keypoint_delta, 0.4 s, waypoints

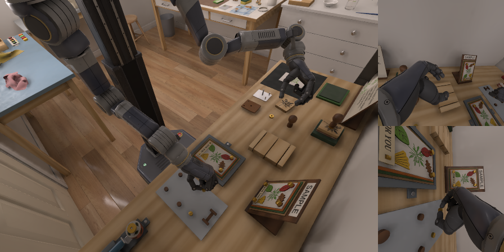R -19 645 231, 1 84 -55, 100 0 3, 3, tips 18 33 107, 19 57 108, 7 44 65, -10 42 58, -21 41 52. L 301 483 486, -55 60 -58, -72 0 69, 40, tips 15 -20 124, 24 -74 126, 7 -75 126, -10 -40 66, -22 -39 60. Base. Camera 1484, -9 77 63, 99 11 0

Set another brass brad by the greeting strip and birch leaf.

R520490590505500500495500500t500503499i501495497m500499500r500501500l500500501 L500500500497501503504501497t500500500i500500500m500500500r500500500l500500500 B500500500
